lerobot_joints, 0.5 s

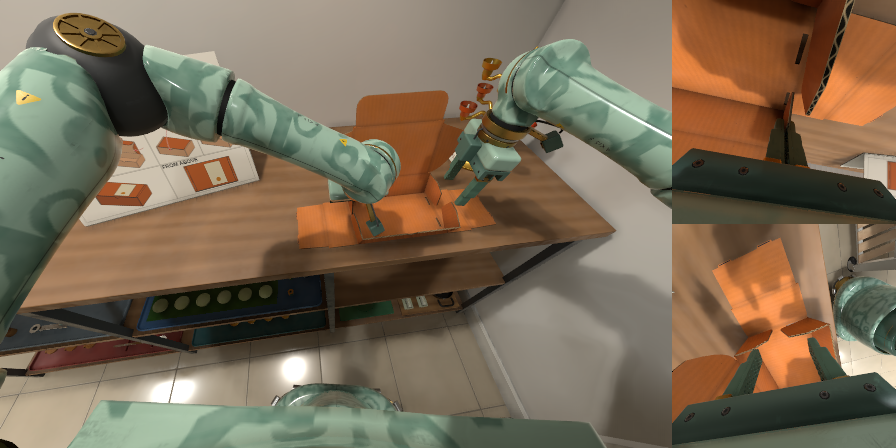R joints 90 48 -69 98 126 -119 -4, 545 -242 106, 2 11 -99, -100 -5 -3, 64. L joints 116 0 -118 94 90 -83 136, 565 -20 49, 55 8 -83, -16 99 -1, 2. Torso joints 221. Base. Head 2 54. Camera 191 2 445, 59 2 -81, 3 -100 0
{"right_j1.pos": 90.3, "right_j2.pos": 47.8, "right_j3.pos": -69.2, "right_j4.pos": 98.2, "right_j5.pos": 126.3, "right_j6.pos": -119.0, "right_j7.pos": -4.2, "right_grip.pos": 59, "left_j1.pos": 116.3, "left_j2.pos": 0.3, "left_j3.pos": -118.3, "left_j4.pos": 94.3, "left_j5.pos": 89.8, "left_j6.pos": -83.0, "left_j7.pos": 136.3, "left_grip.pos": 2, "t1.pos": 221.2, "forward.pos": 0.0, "left.pos": 0.0, "turn_left.pos": 0.0, "pan.pos": 2.0, "tilt.pos": 54.0}

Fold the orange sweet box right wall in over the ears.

{"right_j1.pos": 91.9, "right_j2.pos": 46.2, "right_j3.pos": -71.0, "right_j4.pos": 96.5, "right_j5.pos": 129.4, "right_j6.pos": -123.5, "right_j7.pos": -7.2, "right_grip.pos": 59, "left_j1.pos": 116.3, "left_j2.pos": -1.0, "left_j3.pos": -119.9, "left_j4.pos": 95.6, "left_j5.pos": 87.3, "left_j6.pos": -84.1, "left_j7.pos": 140.4, "left_grip.pos": 0, "t1.pos": 221.0, "forward.pos": -0.1, "left.pos": 0.0, "turn_left.pos": 0.0, "pan.pos": 1.9, "tilt.pos": 54.0}
